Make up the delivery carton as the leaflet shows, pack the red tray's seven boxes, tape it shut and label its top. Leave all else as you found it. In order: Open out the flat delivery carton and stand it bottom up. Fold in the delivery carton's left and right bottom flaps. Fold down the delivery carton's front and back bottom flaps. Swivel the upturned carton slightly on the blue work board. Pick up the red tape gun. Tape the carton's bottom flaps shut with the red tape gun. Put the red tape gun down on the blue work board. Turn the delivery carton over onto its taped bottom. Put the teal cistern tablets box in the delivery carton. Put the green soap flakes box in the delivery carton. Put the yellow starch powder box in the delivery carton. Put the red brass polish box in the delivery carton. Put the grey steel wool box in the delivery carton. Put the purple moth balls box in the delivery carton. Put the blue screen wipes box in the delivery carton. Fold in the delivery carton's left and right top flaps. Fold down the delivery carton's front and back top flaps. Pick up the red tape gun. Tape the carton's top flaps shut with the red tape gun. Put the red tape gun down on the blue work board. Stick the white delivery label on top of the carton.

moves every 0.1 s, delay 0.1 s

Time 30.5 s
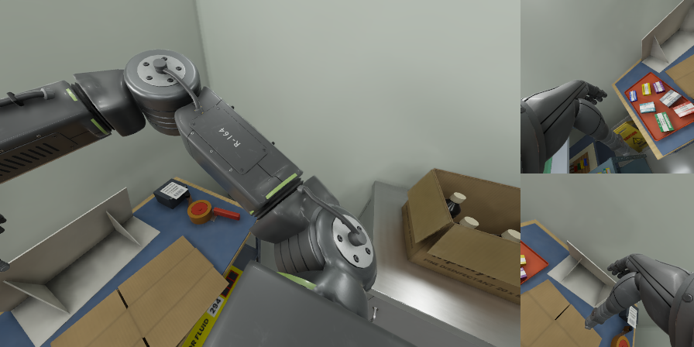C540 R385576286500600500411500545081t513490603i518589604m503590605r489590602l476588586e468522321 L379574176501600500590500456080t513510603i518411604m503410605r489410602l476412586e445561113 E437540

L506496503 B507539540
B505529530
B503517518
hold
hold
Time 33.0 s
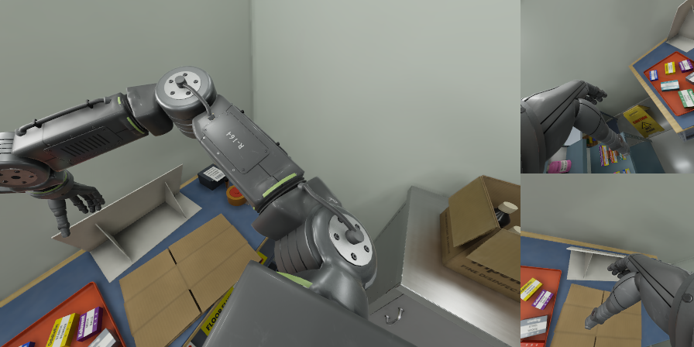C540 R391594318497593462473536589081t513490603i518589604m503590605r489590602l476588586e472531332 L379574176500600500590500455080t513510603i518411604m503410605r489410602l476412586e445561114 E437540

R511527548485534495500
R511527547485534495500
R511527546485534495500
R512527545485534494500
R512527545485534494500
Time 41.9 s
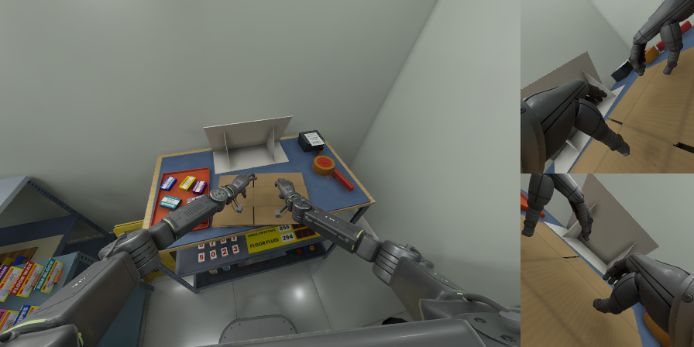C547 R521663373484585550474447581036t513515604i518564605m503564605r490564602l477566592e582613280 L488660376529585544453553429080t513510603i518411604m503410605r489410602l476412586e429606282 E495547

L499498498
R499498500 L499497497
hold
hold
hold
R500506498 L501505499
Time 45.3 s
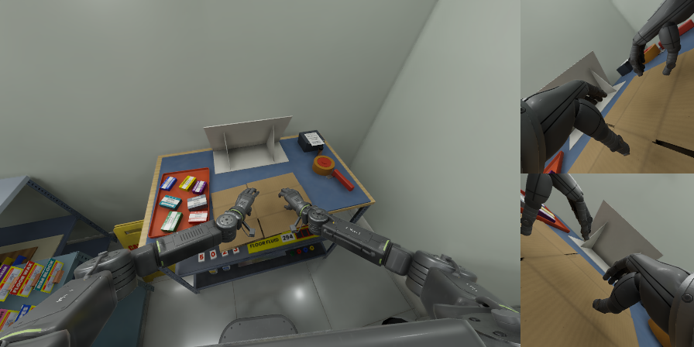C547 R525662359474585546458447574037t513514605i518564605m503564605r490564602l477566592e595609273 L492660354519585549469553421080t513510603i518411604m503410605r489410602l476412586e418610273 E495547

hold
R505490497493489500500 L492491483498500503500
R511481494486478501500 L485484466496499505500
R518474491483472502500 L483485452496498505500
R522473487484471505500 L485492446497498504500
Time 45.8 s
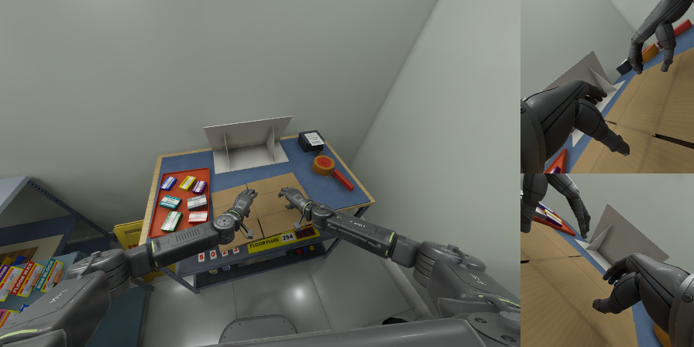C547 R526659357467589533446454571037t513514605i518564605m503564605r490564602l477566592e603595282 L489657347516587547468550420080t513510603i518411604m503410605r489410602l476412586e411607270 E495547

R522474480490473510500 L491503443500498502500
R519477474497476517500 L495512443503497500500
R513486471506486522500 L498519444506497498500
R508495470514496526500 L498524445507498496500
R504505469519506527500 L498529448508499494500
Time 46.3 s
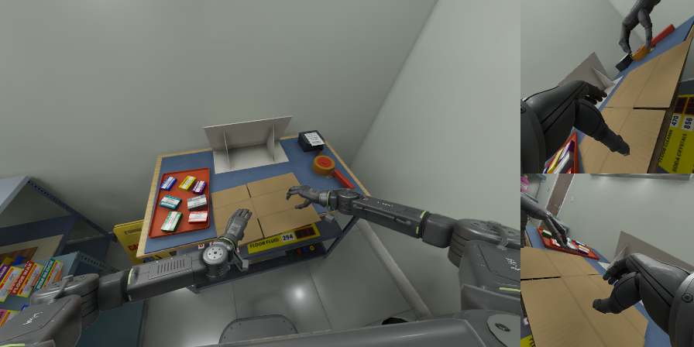C547 R533650347442580513435445553037t513514605i518564605m503564605r490564602l477566592e609592276 L486660323513585551470552420080t513510603i518411604m503410605r489410602l476412586e405612254 E495547

R502513468522512526500 L498532455509499494500
R500522463522517524500 L503533477508499494500
R499530456522520522500 L508531501507500495500
R499540449520523517500 L510523515504500497500
R497548449518525512500 L508513519
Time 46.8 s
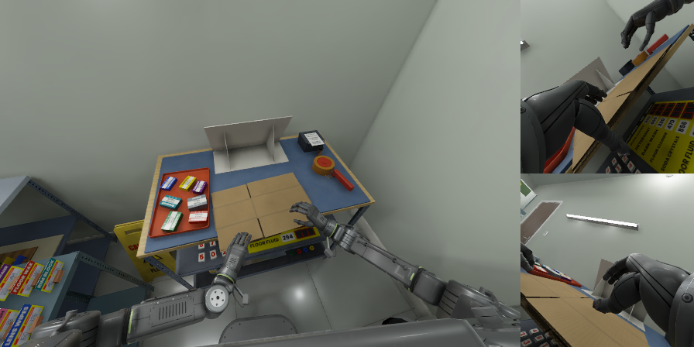C547 R533656333424544547472412538037t513514605i518564605m503564605r490564602l477566592e598615251 L487674313519577561476564427080t513510603i518411604m503410605r489410602l476412586e412619247 E495547

R490549466514524507500 L507506518
R484544488511521504500 L505504517
R483529507506514502500 L505504517e510501513
R487513515503507501500 L505504516e510500513
R493504512 L504502511
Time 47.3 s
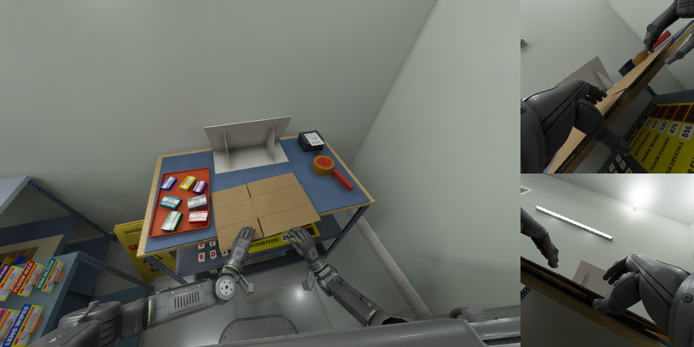C547 R529673325438526574491404526037t513514605i518564605m503564605r490564602l477566592e577627246 L490677321520577561477564427080t513510603i518411604m503410605r489410602l476412586e416620251 E495547

hold
hold
hold
R500499499 L499500499
hold
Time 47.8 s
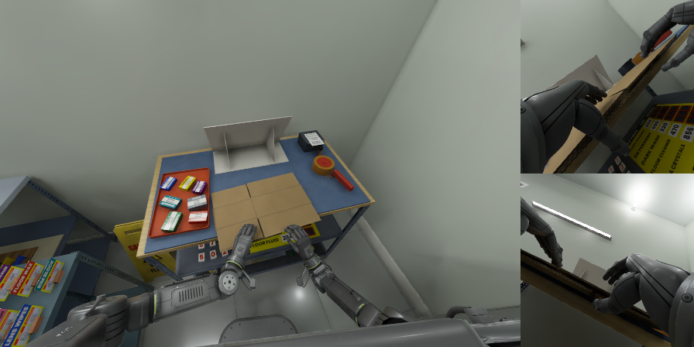C547 R527674328439526575491404526037t513514605i518564605m503564605r490564602l477566592e573627249 L491678323519577561476564427080t513510603i518411604m503410605r489410602l476412586e418620253 E495547

hold
R499500501 L499500499
R496499506 L499504499
R494499513 L499510498
R494498516 L500513499
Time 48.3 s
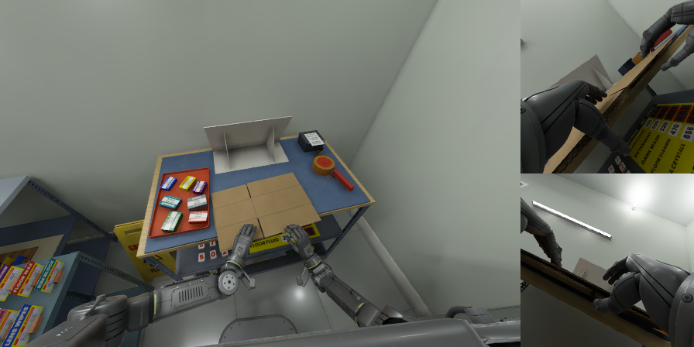C547 R527674329439526575491404526037t513514605i518564605m503564605r490564602l477566592e573628250 L491678323519577561477564427080t513510603i518411604m503410605r489410602l476412586e418620253 E495547

R495497515 L500514499
R497491510 L500511499
R498484505 L500509499i500503501m500503501
R499478503 Li500505502m500506502
R498476503 L500506501i500507503m500508502r500503501
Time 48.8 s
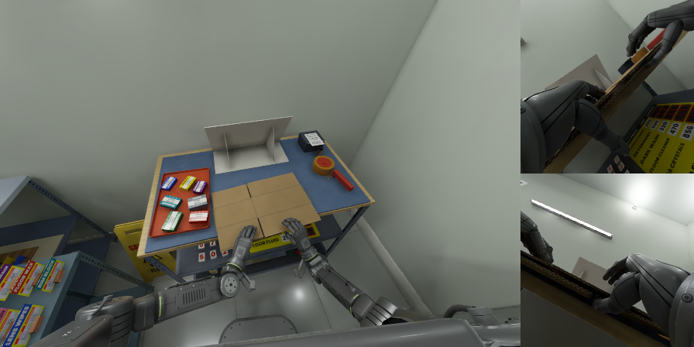C547 R525671335439526575491404526039t512512605i518564605m503564605r490564602l477566592e574627252 L491682324520575563477566428080t513510603i518406602m503405603r489407601l476412586e421622254 E495547

R494482501t500505499 Li500508503m500509503r500504501
R488490498t501508499 Li500509504m501510503r500505502
R482495495t502512499 Li500510504m501511503r501506502
R478498494t505515499 Lm501512503
R477502496t510517500 Li501510504m501512503r501506502
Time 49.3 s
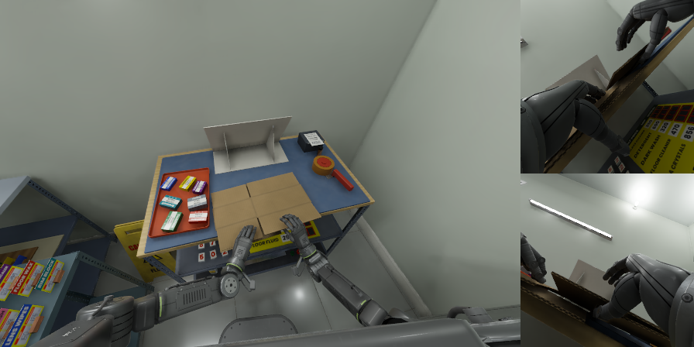C547 R521665334440526575491404526047t504505603i518564605m503564605r490564602l477566592e574627248 L490682324520575563477566429080t512510603i517408603m503406604r489408602l476412586e420622254 E495547

R477506499t513519499 Lm501513503
R485509504502500501500t509514499 Li501511504
R490508508503500501500t505505500i500497500m500497500r500497500l500497500 Lm501513503
R495506508t501498501i500495500m500495500r500495500l500495500 Li500511503m501514502r500505501
R496504506t499495501r500495500l500495500
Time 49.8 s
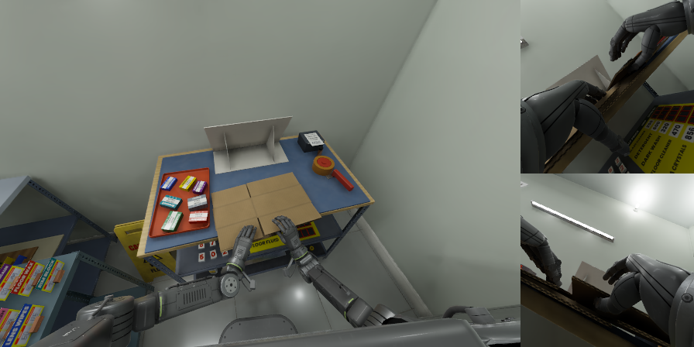C547 R514668335439524576492403524033t514517604i518562605m503563605r490563602l477564592e567629253 L491682324520575564477567429080t513510603i518409604m503407605r490409602l476412586e421622254 E495547

R498503503i500495500m500495500r500495500l500495500 Li500512504m501515503
R499503501500500500500i500495500m500495500r500495500l500495500
R500504501i500495500m500495500r500495500l500495500
R500504501i500495500m500495500r500495500l500495500 L499506499i500512504m500516502
R500503501i500495500m500495500r500495500l500495500 L499498498
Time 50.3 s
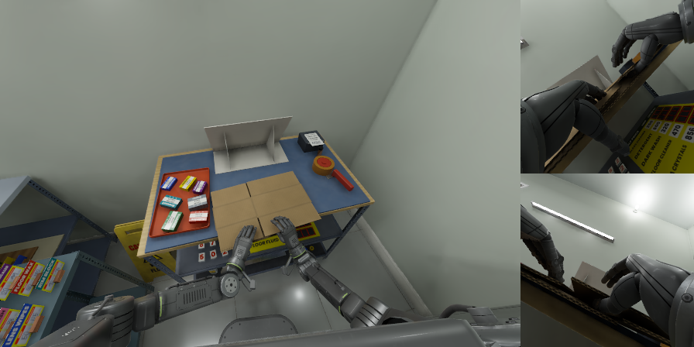C547 R514669336439523576492403523027t513515605i518554605m503555605r490555602l477556592e566629255 L491682324520574564477567429080t513510603i518410604m504408605r490410602l476412586e421622254 E495547

R500503501i500495500m500495500r500495500l500495500 L498489495m500516502
R500502501i500495500m500495500r500494500l500495500 L494484482m500515502
Ri500495500m500495500r500494500l500495500 L489481468r500498500
R499500500i500495500m500495500r500494500l501494500 L484482454i500494499m500498500r500496499e470491477
Ri500494500m500495500r500495500l501494500 L483484449i500489497m500489498
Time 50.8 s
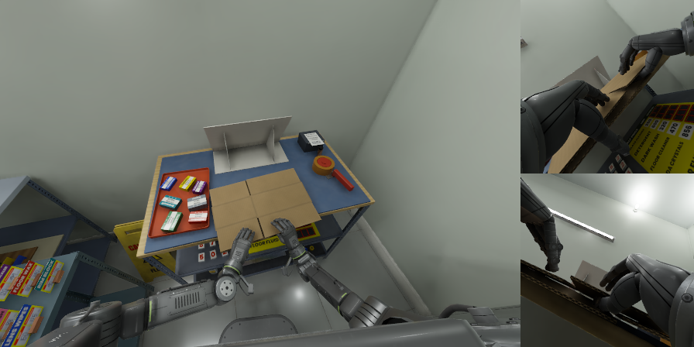C547 R514670336439523576492403524018t514517605i518547606m503547605r490546603l476548592e565628254 L488676316519576561476564427074t513510603i518423607m504424607r490413603l476412586e412619247 E495547

Rt499503500i500497500m500499500r500495500l500495500 L488490462m500488498
Rt500513498i500496498m500499499 L494495481i500493498m500491499
Rt501525493i499490494m500496497
Rt503532485i499487491m500493495 Lm500498500
Rt503529485i499486490m501493496r501495497 L500500499
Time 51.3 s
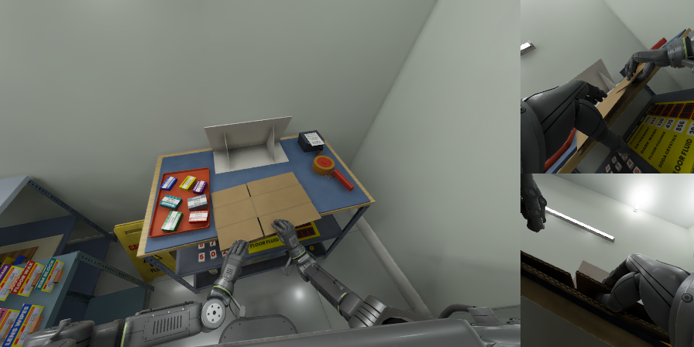C547 R514670336439523576492403523000t513528603i517539604m503542603r489542603l476543592e565628255 L485673305519577561476564427080t512510603i518411604m504410606r490410602l476412586e407617242 E495547

Rt504529485i498482490m501492497r502492496l500498500
Rt504528486i499481490l501497500
R500500498r501494497 L500500498
Rt503529485i498482490 L501501498
hold
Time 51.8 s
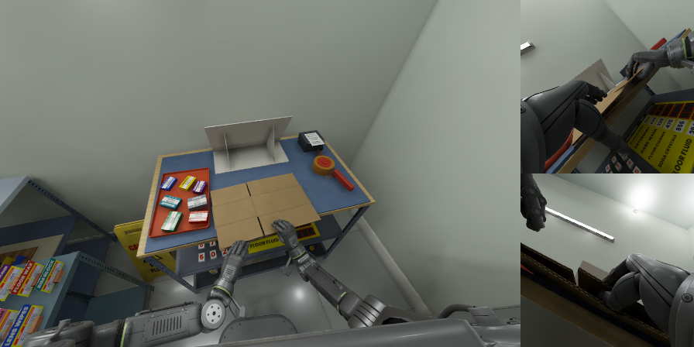C547 R514670336439523576492403523000t514529603i517539604m505540603r490540602l477540592e565628255 L485673304519577561477564427080t512510603i518411604m504410606r490410602l476412586e407617242 E495547

hold
L500499499
R501500499
hold
R501490503497500499500 L494493493503505498500
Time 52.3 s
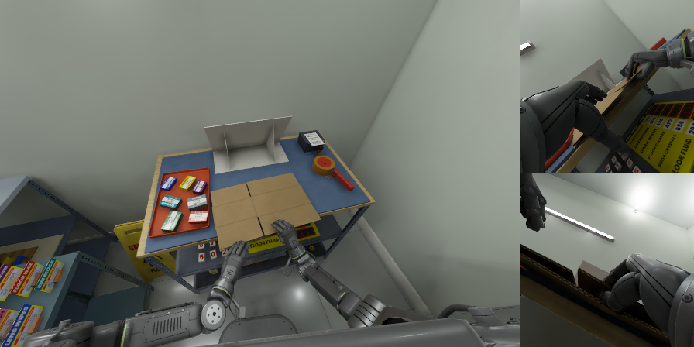C547 R514670335439523576492403523000t514529603i517539604m505540603r490540602l477540592e565628255 L485673304519577561477564427080t512510603i518411604m504410606r490410602l476412586e407617242 E495547

R501473509490500497500 L482481483507513494500
R501456514484500496500 L471471474510520490500
R500447516481500495500 L463463470511523487500
R499443517480500494500 L459460471509522485500
R499444519480499494500 L456457475506518482500e460450498
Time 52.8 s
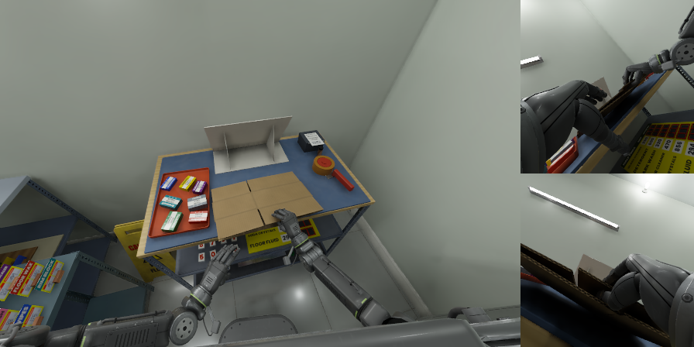C547 R514656341441541570486410541000t514529603i517539604m505540603r490540602l477540592e577627247 L475662296542565563470575442080t512510603i518411604m504410606r490410602l476412586e394607240 E495547

R498445520480499494500 L454456482502512480500
R498447522481499494500 L453454490497504478500
R497449524481498494500 L454455498492497477500
R495452526481497493500 L457458505487490477500
R494455528481497493500 L461463512483485479500
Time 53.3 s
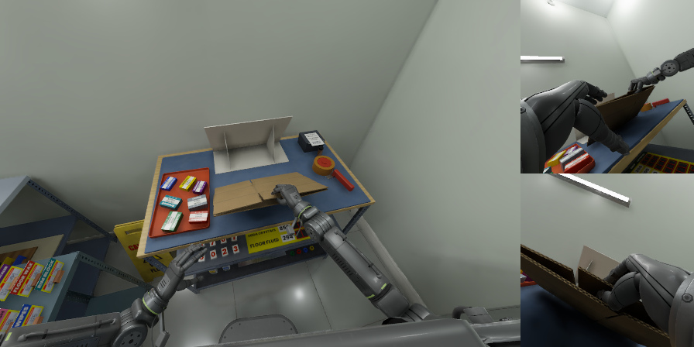C547 R512632352446568550476431568000t514529603i517539604m505540603r490539601l477540592e585622255 L454640290567548557493580440080t512510603i518411604m504410606r490410602l476412586e377582235 E495547

R493457529481497493500 L467469516481482482500
R492459529481496493500 L471473519480480484500
R490463526481495492500t504529485i498481489m500493496r500497499 L474475521479480485500
R488467523482494492500 L477476523479480484500
R485471520483493492500 L479476525479481484500
